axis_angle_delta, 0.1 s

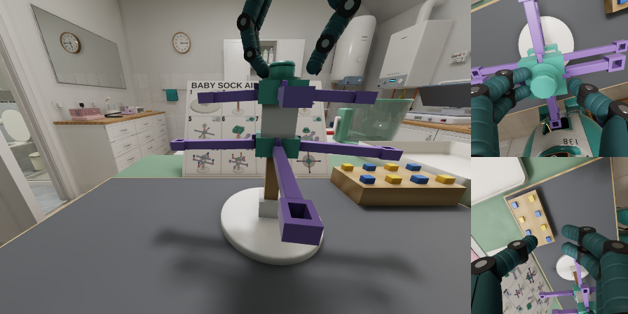R 434 -384 312, 0 -1 -100, -96 29 0, 27, tips 0 -23 145, 12 22 147, -12 22 146. L 426 -66 254, -1 -1 -100, -37 -93 2, 44, tips 0 31 145, 12 -30 147, -12 -30 146. Base. Head 0 20. Camera 201 0 210, 94 0 -34, 0 -100 0

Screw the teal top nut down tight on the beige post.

right position: 0.0 0.0 0.0; gripper: 2.7; thumb: 0.0 0.0 0.0; index: 0.0 0.0 0.0; middle: 0.0 0.0 0.0
left position: 0.0 0.0 0.0; rotation: 0.02 0.00 1.00 28.7; thumb: 0.0 0.0 0.0; index: 0.0 0.0 0.0; middle: 0.0 0.0 0.0
base: 0.0 0.0 0.0
